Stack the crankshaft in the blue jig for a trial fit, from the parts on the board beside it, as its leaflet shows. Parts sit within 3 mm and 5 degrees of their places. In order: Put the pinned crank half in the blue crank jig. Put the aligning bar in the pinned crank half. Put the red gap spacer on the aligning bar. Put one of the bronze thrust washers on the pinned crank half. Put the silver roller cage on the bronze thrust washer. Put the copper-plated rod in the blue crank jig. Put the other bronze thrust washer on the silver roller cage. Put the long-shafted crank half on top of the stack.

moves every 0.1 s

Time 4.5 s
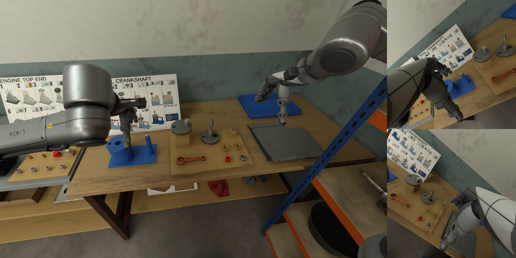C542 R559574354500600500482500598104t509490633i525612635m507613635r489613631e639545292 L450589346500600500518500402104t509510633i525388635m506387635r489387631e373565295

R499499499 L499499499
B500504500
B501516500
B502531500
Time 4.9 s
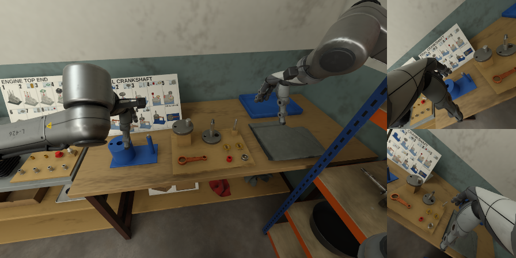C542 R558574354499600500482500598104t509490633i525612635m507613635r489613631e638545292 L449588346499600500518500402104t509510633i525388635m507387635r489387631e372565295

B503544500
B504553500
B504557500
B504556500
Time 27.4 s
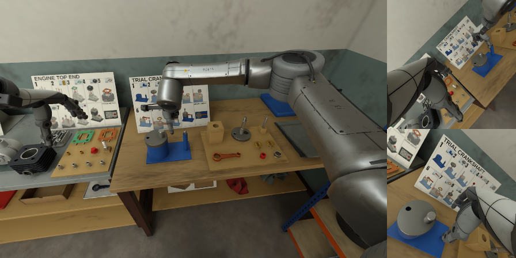C542 R478616388500600501490499600047t511506634i516592636m507547580r489544572e564543343 L410578338500600500484500401104t509510633i525388635m506387635r489387631e346547248

R553501513t501510500i500490500
R553501512500502500500t501509500i500490500
R553501512500502500500t501509500i500490500
R553501513500502500500t501508500i500494500
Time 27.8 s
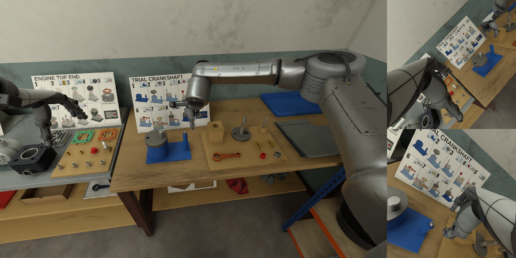C542 R500617393500600501493499600030t513517634i516580636m507547580r489544572e583542340 L410578338500600500484500401104t509510633i525388635m506387635r489387631e346547248

R553501512499502500500t501507500i500495500
R553500513499502500500t500500499
R553501513500502500500t500507498i501487497m500500499r500500499
R552501513t500501500i500499500m500501500r501500500
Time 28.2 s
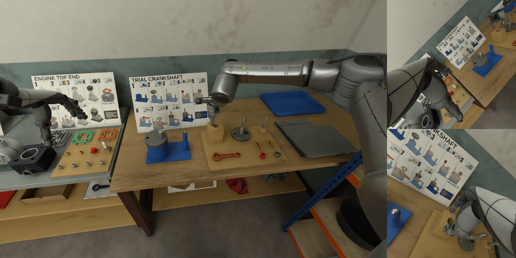C542 R523617399500600500496500600021t514522634i517573635m507547580r489544571e598542333 L410578338500600500484500401104t509510633i525388635m506387635r489387631e346547248

R552501512500502500500t501503501i500501500
R553501512500502500500t500499501i500503501m500500501
R552501512500502500500t500502500i499502500
R552500513500502500500
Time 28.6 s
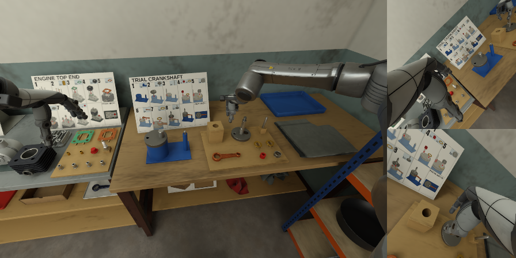C542 R545618404500600500498500600019t514525634i517573635m507547580r490544571e611542325 L410578338500600500484500401104t509510633i525388635m506387635r489387631e346547248

R552500513500502500500
R553501512500502500500
R552501512
R552501513501502500500
